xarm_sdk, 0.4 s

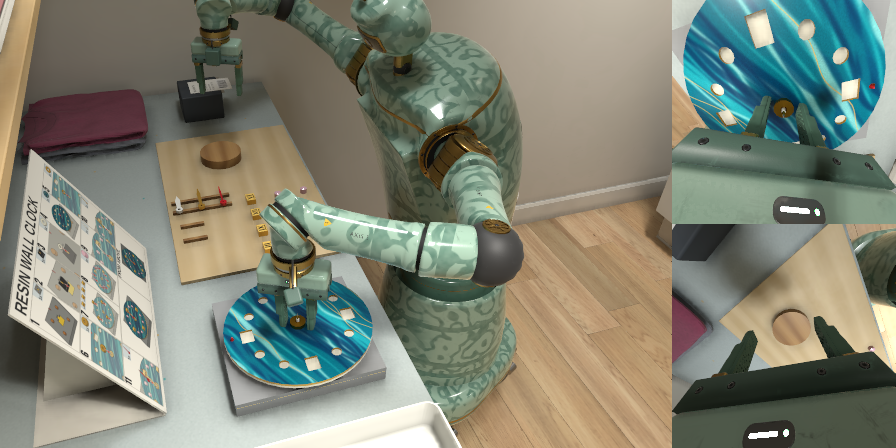R 502 -320 163, 1 0 -100, -92 40 -1, 80. L 505 390 64, -2 0 -100, 88 -47 -1, 36. Base. Camera 676 1110 820, -25 -76 -60, -95 31 1
right.set_servo_cartesian([502.3, -320.4, 163.3, -179.5, 0.2, -113.5])
right.set_gripper_position(618)
left.set_servo_cartesian([505.1, 389.7, 63.9, -179.2, 0.5, 62.0])
left.set_gripper_position(278)
base.move(0.0, 0.0, 0.0)

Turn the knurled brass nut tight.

right.set_servo_cartesian([502.4, -320.7, 163.3, -179.5, 0.3, -113.5])
left.set_servo_cartesian([505.7, 390.1, 63.3, -179.4, 1.1, 38.5])
left.set_gripper_position(0)
base.move(0.0, -0.1, 0.0)
